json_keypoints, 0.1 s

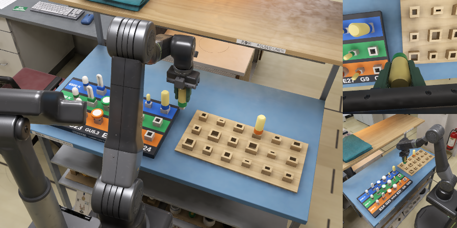R 558 -11 1060, 0 -1 -100, -2 -100 1, 32. Base. Camera -411 -335 1997, 66 25 -71, 36 -93 1
{"arm": {"points": [558.5, -10.1, 1180.3, 558.7, 14.9, 1060.1, 557.7, -37.1, 1060.5]}, "base": [0.0, 0.0, 0.000]}

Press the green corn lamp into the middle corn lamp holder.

{"arm": {"points": [553.2, 45.4, 1177.5, 553.5, 55.8, 1057.5, 553.3, 35.8, 1057.5]}, "base": [0.0, -0.1, 0.000]}
